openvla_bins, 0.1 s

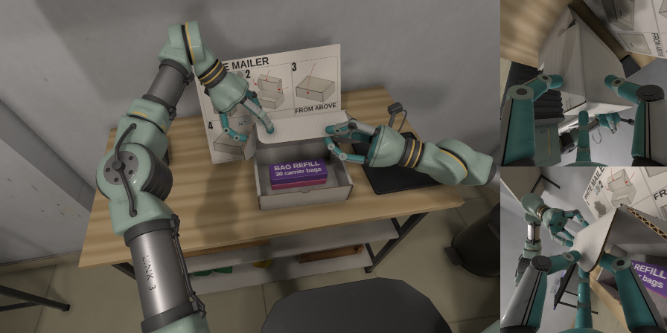R 185 -72 625, -91 -27 32, 11 60 80, 7, tips 0 -14 146, 9 5 145, -8 6 146. L 17 -99 665, 59 59 56, 24 -78 57, 72, tips 0 43 147, 37 -21 147, -40 -23 147. Base. Camera 695, -8 -59 -80

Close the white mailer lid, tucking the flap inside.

130 126 125 116 135 126 77 128 121 128 135 132 128 121 132 128 128 128 128 128 128 128 122 128 128 128 128 128 128 128 128 128 128 128 128
